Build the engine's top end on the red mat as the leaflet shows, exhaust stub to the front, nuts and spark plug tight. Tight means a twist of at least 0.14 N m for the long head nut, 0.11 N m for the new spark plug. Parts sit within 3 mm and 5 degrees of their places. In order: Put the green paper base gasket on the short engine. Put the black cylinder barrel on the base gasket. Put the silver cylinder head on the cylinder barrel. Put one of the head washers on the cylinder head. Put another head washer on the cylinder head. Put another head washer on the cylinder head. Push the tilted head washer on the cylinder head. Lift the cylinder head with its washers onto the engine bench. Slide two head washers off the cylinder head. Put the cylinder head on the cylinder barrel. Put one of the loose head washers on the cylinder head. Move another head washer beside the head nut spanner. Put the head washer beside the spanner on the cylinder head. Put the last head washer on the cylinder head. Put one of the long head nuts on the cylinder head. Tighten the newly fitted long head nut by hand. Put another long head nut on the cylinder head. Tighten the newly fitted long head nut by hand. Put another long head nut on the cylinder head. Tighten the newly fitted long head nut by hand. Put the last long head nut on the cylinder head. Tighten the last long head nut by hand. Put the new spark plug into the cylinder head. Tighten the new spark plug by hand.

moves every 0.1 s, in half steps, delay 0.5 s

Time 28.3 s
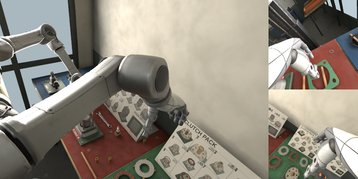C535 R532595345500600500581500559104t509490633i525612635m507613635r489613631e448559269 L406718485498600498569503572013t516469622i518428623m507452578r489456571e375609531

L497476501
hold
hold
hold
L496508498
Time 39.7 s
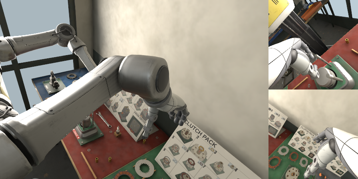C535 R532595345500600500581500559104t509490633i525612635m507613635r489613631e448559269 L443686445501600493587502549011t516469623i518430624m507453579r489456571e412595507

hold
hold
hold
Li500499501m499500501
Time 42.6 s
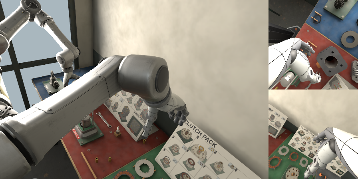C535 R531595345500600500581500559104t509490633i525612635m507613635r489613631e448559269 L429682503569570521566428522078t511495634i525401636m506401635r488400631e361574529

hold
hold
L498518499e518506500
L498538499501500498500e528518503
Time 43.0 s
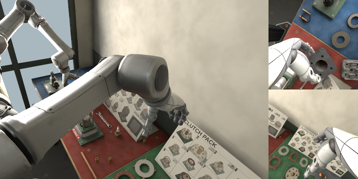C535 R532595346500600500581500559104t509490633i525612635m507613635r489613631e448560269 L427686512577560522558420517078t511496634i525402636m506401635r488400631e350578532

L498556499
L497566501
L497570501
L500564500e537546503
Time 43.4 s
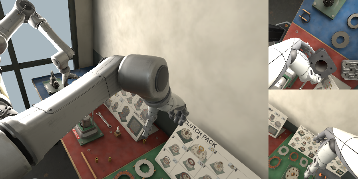C535 R531595345500600500581500559104t509490633i525612635m507613635r489613631e448560269 L427688512576561522558420517078t511496634i525402636m506401635r488400631e351579531

L508548502
L514532503
L516520504
L512512504
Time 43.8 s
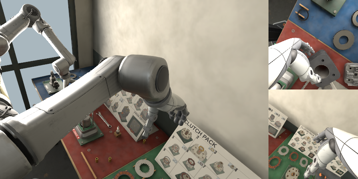C535 R532595346500600500581500559104t509490633i525612635m507613635r489613631e448560269 L427701512577560522557420517078t511496634i525402636m506401635r488400631e357587533

L505504503
hold
hold
hold
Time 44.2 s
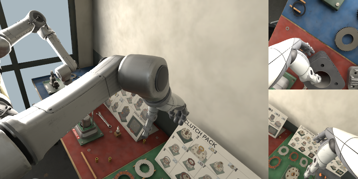C535 R532595345500600500581500559104t509490633i525612635m507613635r489613631e448559269 L430709513577560522557420517078t511496634i525402636m506401635r488400631e363593533

Lt500498500i500502500m500504500r500504500
Lt501497500i500504500m500505500r500505500
Lm500505500r500505500
Lt501496500i500504500m500505500r500505500
Lt501496500i500504500m500505500r500505500
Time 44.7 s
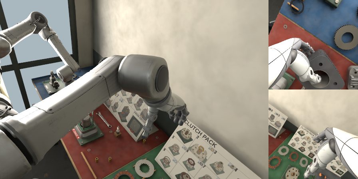C535 R532595345500600500581500559104t509490633i525612635m507613635r489613631e448559269 L431710513577560522558420517078t511496634i525402636m506401635r488400631e364594533

Lt501496500i500504500m500505500r500501500
Lt501496500i500504500m500500501r500499500
Lt501496500i500499500m500499500r500499500
Lt501496500
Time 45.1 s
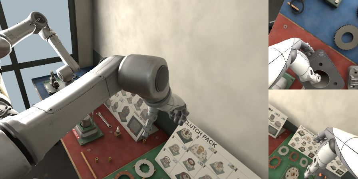C535 R532595345500600500581500559104t509490633i525612635m507613635r489613631e448559269 L431710513577560522558420517070t511493634i525406636m506407635r488406631e364594533

Lt501496500
Lt501496500
Lt501496500
Lt501497500
Lt500497500
Lt500497500
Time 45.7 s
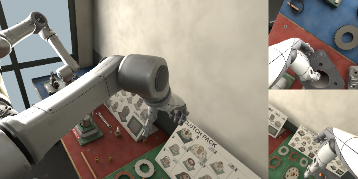C535 R532595345500600500581500559104t509490633i525612635m507613635r489613631e448559269 L431710514577560523557420517060t513484634i525407636m506408635r488406631e364594533

hold
Lt500502500
Lt500491499i500506500m500504500r500502500
Lt501479496i499512499m500507499r500503500
Lt502471493i499517499m500509499r500505500
Lt502474493m500509498r500505500
L496494498t501475493i499517498m500512498r500506500
L496490500t501477494i499518498
L496482500t500478495
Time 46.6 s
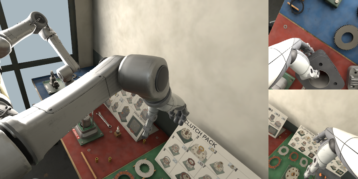C535 R532595345500600500581500559104t509490633i525612635m507613635r489613631e448559269 L431710514577560522558420517052t514478634i525409636m506409635r488406631e364594533

L498474499t500479495i499520498
L499468497t500479495
L497474496t500479495
L495478497t500479495i499520498
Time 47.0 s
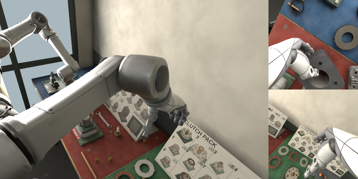C535 R532595346500600500581500559104t509490633i525612635m507613635r489613631e448559269 L431710513576561522558421517049t515473632i525408635m507409635r488406632e364593533

Lt500479495
Lt500479495r501506499
Lt499479495
Lt499479495
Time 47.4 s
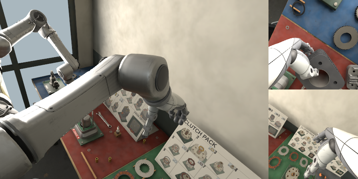C535 R532595346500600500581500559104t509490633i525612635m507613635r489613631e448559269 L431706513576561522559421517049t515474633i525408635m507408635r488406632e362591533

Lt499479495
L497492496t499479495r500507500
L497492496500500496500t499479495
Lt499480495
Lt499479495
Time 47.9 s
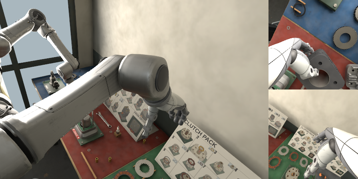C535 R532595346500600500581500559104t509490633i525612635m507613635r489613631e448559269 L431705513576561522559421517049t515474633i525408635m507408635r489406631e362590533

Lt499480495
L497488496t499480495
L500474487502508496500t499480495e503482495
L503456472502516496500t499480495
L509432453500526496500t498480495m499514498
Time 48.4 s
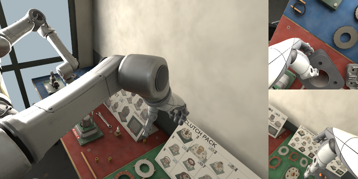C535 R532595346500600500581500559104t509490633i525612635m507613635r489613631e448559269 L431705513576561522558420517049t515474633i525408635m507408635r489406631e362590533

L514414439500534496500t498480495
L516406434500538496500t498480495
L516406434502540496500t498480495e499444481
L517406437500540496500t498480495
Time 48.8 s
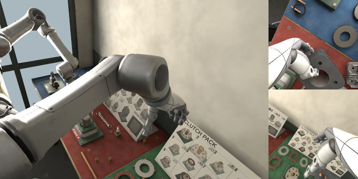C535 R532595346500600500581500559104t509490633i525612635m507613635r489613631e448560269 L432701511578560518559420514049t515474633i525408635m507408635r489406631e362587532

L518406435499540497500t498480495
L518406435499540497500t498480495
L518406435500540496500t498480495
L518408435498538495500t498480495
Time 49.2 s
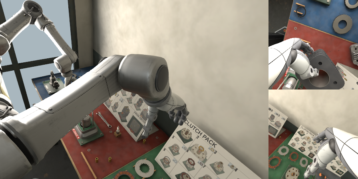C535 R532595346500600500581500559104t509490633i525612635m507613635r489613631e448560269 L435684497580560498560420498049t515474633i525408635m507408635r489406631e360575529

L518414435497538496500t498480495e506476485
L518434439497540496500t497480495e515486488
L518462444498540495500t497480495e526502493
L514494451497540496500t497480495e535520498
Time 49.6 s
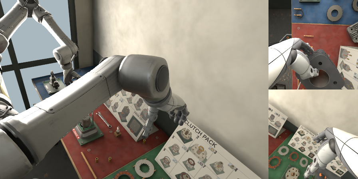C535 R532595346500600500581500559104t509490633i525612635m507613635r489613631e448560269 L439668485576561479559421483049t515474633i525408635m507408635r489406631e359568527

L515516454497540496500t497480495e543530500
L513530457496540495500t497480495e547538500
L512534459496538495500t497480495e548540498
L505536469497528496500t497480495e541538499
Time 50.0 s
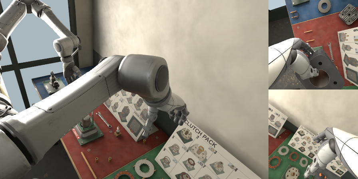C535 R532595345500600500581500559104t509490633i525612635m507613635r489613631e448559269 L444653469566561457550421465049t515474633i525408635m507408635r489406631e362562524

L500534482497514496500t497480495
L497524494496506498500t497480495
L495514502t497480495
L495504502t496481495
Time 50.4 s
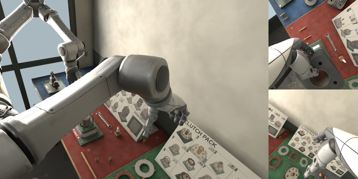C535 R532595346500600500581500559104t509490633i525612635m507613635r489613631e448559269 L447659460553561441540421454049t515474633i525408635m507408635r489406632e370566523

Lt496481495
Lt496481495
Lt496481495
Lt496481495
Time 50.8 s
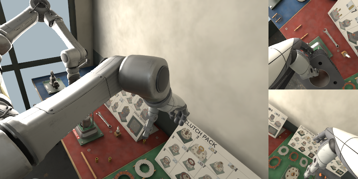C535 R532595345500600500581500559104t509490633i525612635m507613635r489613631e448559269 L448666456547560435535420450049t515474633i525408635m507408635r489406632e377571523

Lt496481495
L492494503t496481495
Lt496481495
Lt496481495
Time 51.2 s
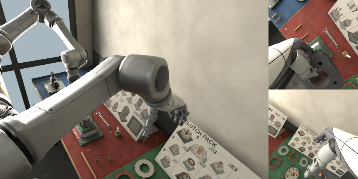C535 R532595345500600500581500559104t509490633i525612635m507613635r489613631e448559269 L448667456547560436535420450049t515474633i525408635m507408635r489406632e378572524

Lt495481496
Lt495481496
Lt495481495
Lt495480495i499519498r501506499
L495496502t495480495
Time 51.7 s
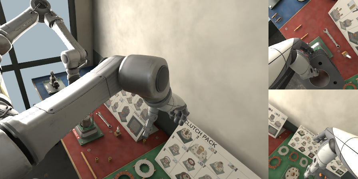C535 R532595346500600500581500559104t509490633i525612635m507613635r489613631e448559269 L447667457547560436535420450049t515474633i525408635m507408635r489406632e377572524

L495500502496500500500t495480495
L496504500t495480495
L496506500t495480495
L496506500t495480495
L495502502t495480495
Lt495481495
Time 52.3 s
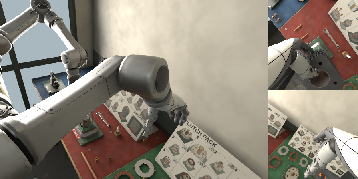C535 R532595345500600500581500559104t509490633i525612635m507613635r489613631e448559269 L447668457547560435535420451049t515474633i525408635m507408635r489406631e377573524

L495494502t495481495
Lt495481495
Lt494481495
L496500500t494481495
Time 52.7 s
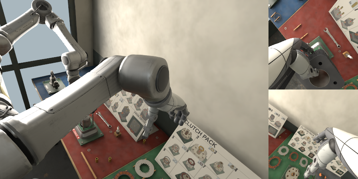C535 R532595345500600500581500559104t509490633i525612635m507613635r489613631e448559269 L447670457546560435535420451049t515474633i525408635m507408635r489406631e378574524

L496512500t494481495
L495530502t494481495m500513497
L495546502t494481495
L493556501t494481495i499519498e528534494
L495556502t494481496r500507500e529534492
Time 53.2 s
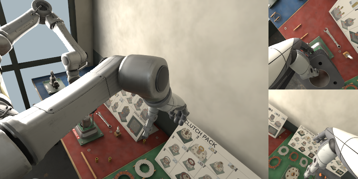C535 R532595345500600500581500559104t509490633i525612635m507613635r489613631e448559269 L447671457546560435535420451049t515474633i525408635m507408635r489406631e378575524

L496556500t494481496e524540497
L493558501t494481495e521546499
L495550502t494480495i499518498e515540501
L495536502t494480495m499513498e512530499
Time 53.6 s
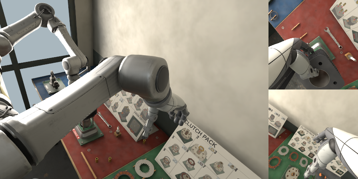C535 R532595345500600500581500559104t509490633i525612635m507613635r489613631e448559269 L447679457546560435535420451049t515474633i525408635m507408635r490406631e381579524

L495522502t494480495e504524502
L495516502t495477495i499515499m499511499e501520503
L496516500t495475494i499512499m499508499r500505499e504516500
Lt496473494e505514498
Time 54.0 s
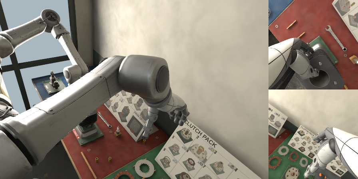C535 R532595345500600500581500559104t509490633i525612635m507613635r489613631e448560269 L447692457546560435535420451050t515475633i525409635m507409635r489406631e387586523

Lt502470493i499512499m499506500r499504500e502516501
Lt503470494r499504500
Lt502470494
L496510498t502470494
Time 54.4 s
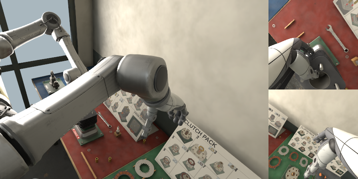C535 R531595345500600500581500559104t509490633i525612635m507613635r489613631e448559269 L447696457547560435534420451050t514480633i525414635m507413634r489410631e389589523

L496506498t503470494
L496500498t503470494
L496494498t502470493
L496490498497500501500t502472493i499513498m500508499
L496486498t502474494i498515498
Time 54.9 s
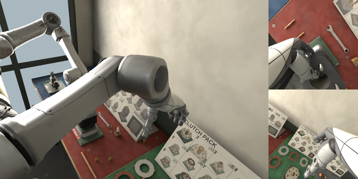C535 R531595345500600500581500559104t509490633i525612635m507613635r489613631e449560270 L447696457547560435534420451050t514480633i525414635m507413634r488411631e389589523

L495484497t501477495i498518498m499511498
L494484499496500500500t501478495r500507500
L494484499t501478495r501506500
Lt500479495
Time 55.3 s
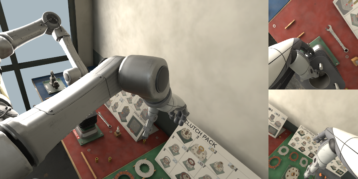C535 R532595345500600500581500559104t509490633i525612635m507613635r489613631e449560269 L447695457546560435535420451049t514476632i525411635m507410635r488408631e389589523

L496492500t500479495
Lt500479495i499520498
Lt500479495
Lt500479495
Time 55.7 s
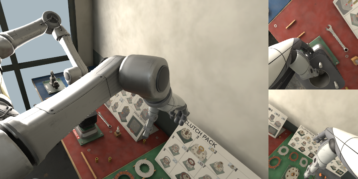C535 R532595345500600500581500559104t509490633i525612635m507613635r489613631e448560269 L447694456546560435536420452049t515474632i524409635m506409635r488407632e388588523

L495498502t500479495m500513498
L495500502t500479495r500506499
L496502500t499479495
L496502500t499479495
L496504500t499479495
L495504502t499479495
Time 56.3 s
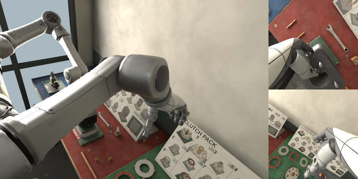C535 R532595345500600500581500559104t509490633i525612635m507613635r489613631e448560269 L447693456546560435536420452049t515474632i525409635m507409635r489407632e388588523

L494504499t499479495
L494504499t499479495r500507500
L496504500t499479495
L495502502t499479495
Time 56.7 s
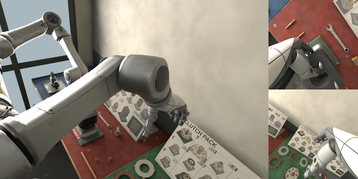C535 R532595345500600500581500559104t509490633i525612635m507613635r489613631e448560269 L447695456546560434536420452049t515474633i525409635m507409635r489406631e388589523

L495500502t499479495
Lt499479495
L496498500t499479495i499519498
Lt498479495
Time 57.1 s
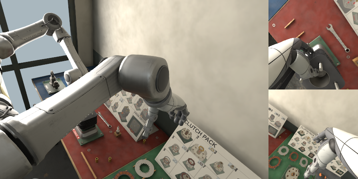C535 R532595345500600500581500559104t509490633i525612635m507613635r489613631e448560269 L447697456546560435536420452049t515474633i525409635m507409635r489406631e389591523

Lt498479495
L496498500t498479495
L495494502t498478495
Lt498478495
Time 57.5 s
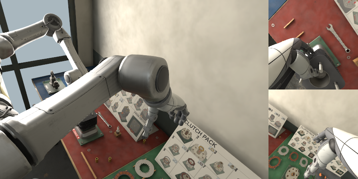C535 R532595345500600500581500559104t509490633i525612635m507613635r489613631e448560269 L447698457546560435536420452049t515475633i525409635m507409635r489407632e389591523

Lt498478495
Lt498478495
Lt498478495
Lt498478495
Lt498478495
Lt498478495
L496498500500500500500t498485497i499513499m500509499r500505500
Lt499496499i500504500m500503500r500501500
Lt500501500i500499500m500499500r500499500
hold
Li500499500m500499500r500499500
Lt500501500m500499500r500499500
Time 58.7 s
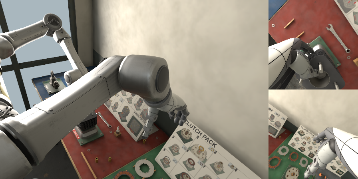C535 R532595345500600500581500559104t509490633i525612635m507613635r489613631e448560269 L447698457546560435536420452049t514475633i525410635m507409635r489407632e390591523

Lt500502500i500497500m500496500r500496500
Lt498511501i500493500m500492500r500493500
Lt497519501i500491500m500491500r500492500
Lt497516500i500495500m500495500r500495500
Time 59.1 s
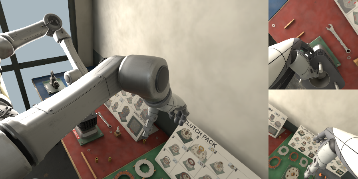C535 R532595345500600500581500559104t509490633i525612635m507613635r489613631e448560269 L447698457546561435536420451053t514478633i525407635m507408635r489406632e389591523

Lt499508500i499500500m499500500r500499500
Lt500501500i499503500m499502500r500502500
Li500503500m500503500r500503500
L494496503
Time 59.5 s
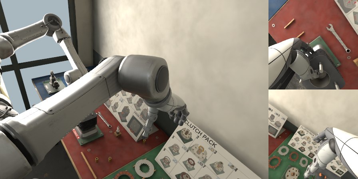C535 R532595345500600500581500559104t509490633i525612635m507613635r489613631e448560269 L447698457546560435536420452066t513484634i525402635m507402635r489400632e389591523

L489490508r500503500
L486474513m500501500
L485452515
L489424512
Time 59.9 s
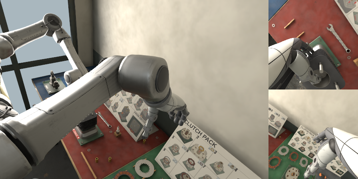C535 R532595345500600500581500559104t509490633i525612635m507613635r489613631e448560269 L447698457546560435536420452079t511496634i525401635m506400635r489398632e389591523

L492406507
L496408503e464448499
L498426499
L498458499
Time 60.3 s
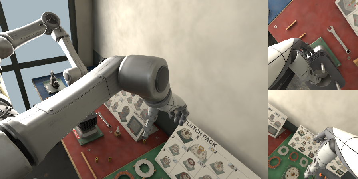C535 R532595345500600500581500559104t509490633i525612635m507613635r489613631e448560269 L445693459546560435536420452077t511496634i525402635m507402635r489401632e384588525

L498486499
hold
hold
hold
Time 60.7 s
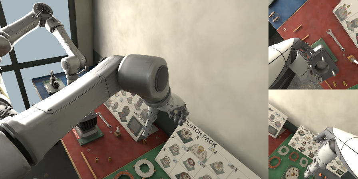C535 R532595345500600500581500559104t509490633i525612635m507613635r489613631e448560269 L444677460546561435536420451077t511496634i525402635m507402635r489402632e378579526

hold
Lt500501500i499499500m500502500
L497498501t499504500i497495500m499515496r500510498
Lt498509500i494490500m498537479r499536487
